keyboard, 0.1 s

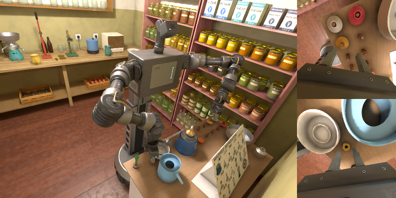R 103 771 560, 10 99 2, 19 0 -98, 35. L 587 728 936, 0 100 0, 7 0 -100, 60. Base. Camera 1685, 6 55 83, 99 -11 0

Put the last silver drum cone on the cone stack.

L> d16 f7 w15
